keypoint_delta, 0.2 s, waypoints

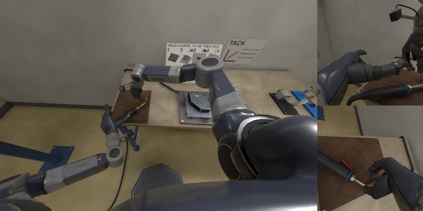R -133 558 454, 20 96 -19, -64 28 72, 28, tips 15 26 124, 24 68 125, 7 68 125, -10 40 66, -22 39 59. L -234 534 305, 3 63 78, 66 57 -48, 71, tips 102 -18 85, 24 -130 110, 4 -78 125, -12 -78 122, -27 -80 109. Base. Camera 648, 0 81 58, 100 0 0

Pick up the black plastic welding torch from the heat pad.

R500520500498501503503498497t500500500i500499500m500500500r500500499l500500500 L500501500504502497498497502t500500500m500501500r500500500l500500500 B500500500
